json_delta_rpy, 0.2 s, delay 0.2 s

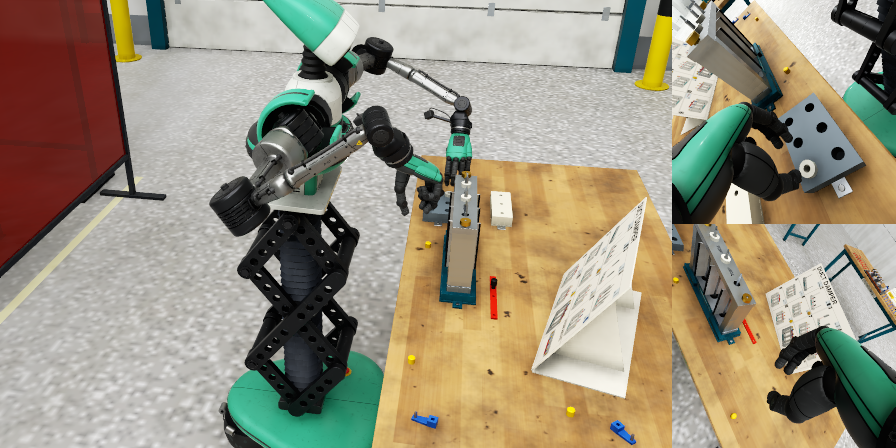R 313 -427 353, -2 -1 -100, 82 57 -2, 29, tips 16 25 124, 24 69 125, 7 69 125, -10 40 66, -21 39 59. L 381 280 95, -1 -1 -100, 1 100 -1, 36, tips 15 -21 124, 24 -72 126, 6 -72 125, -10 -40 66, -21 -39 60. Base. Camera 374 -1695 1012, -15 86 -49, 98 18 0

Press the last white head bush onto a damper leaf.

{"left": {"position": {"x": -0.4, "y": 0.9, "z": -4.7}, "rotation": {"roll": -0.1, "pitch": 0.2, "yaw": 0.4}}}
